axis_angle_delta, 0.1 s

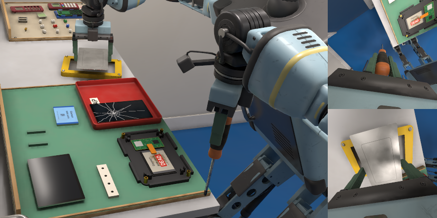R 423 -514 57, -3 1 -100, -97 25 4, 100. L 361 219 248, 0 -1 -100, -64 -77 1, 29. Base. Camera 758 813 708, -36 -78 -52, -93 35 13

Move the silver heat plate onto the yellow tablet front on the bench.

right position: 0.1 -0.5 -2.4; rotation: -0.91 -0.20 -0.35 0.6; gripper: 9.8
left position: 0.0 0.0 0.0; gripper: 0.0
base: 0.0 0.0 0.0
